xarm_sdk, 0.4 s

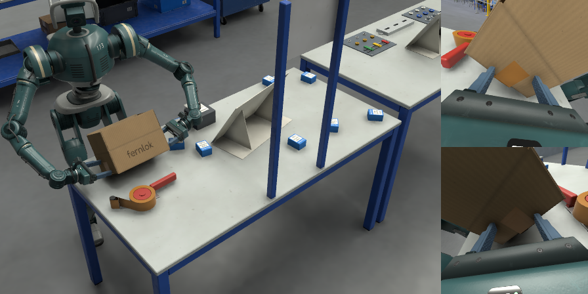R 490 -136 82, -11 97 -22, 99 11 -2, 80. L 460 157 83, 11 -97 -22, -99 -11 1, 80. Base. Camera 2179 -644 1468, -67 44 -60, 55 83 -1
right.set_servo_cartesian([489.8, -136.0, 81.8, -175.4, -77.0, 91.6])
right.set_gripper_position(618)
left.set_servo_cartesian([459.9, 157.2, 83.0, 176.4, -77.4, -80.0])
left.set_gripper_position(619)
base.move(0.0, 0.0, 0.0)

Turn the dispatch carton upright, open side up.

right.set_servo_cartesian([490.6, -131.1, 86.1, -157.3, -66.7, 73.9])
right.set_gripper_position(616)
left.set_servo_cartesian([457.2, 150.7, 88.8, 155.7, -67.5, -61.7])
left.set_gripper_position(617)
base.move(-0.1, 0.1, 0.0)
